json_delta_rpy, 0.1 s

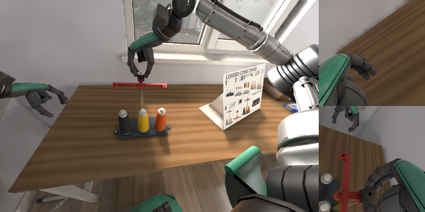R 501 -160 290, 0 0 -100, 74 67 0, 20, tips 14 30 124, 24 65 125, 6 65 125, -10 41 57, -22 41 52. L 600 159 144, -11 -19 -98, -88 48 0, 58, tips 15 -10 125, 24 -83 126, 6 -83 126, -10 -40 66, -22 -40 59. Base. Head -28 34. Camera 163 -41 476, 61 -38 -69, -45 -89 9

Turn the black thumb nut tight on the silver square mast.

{"right": {"position": {"x": 0.2, "y": 0.3, "z": -0.1}, "rotation": {"roll": 0.1, "pitch": 0.1, "yaw": -11.9}, "grip": 0.06}, "left": {"grip": 0.61}}
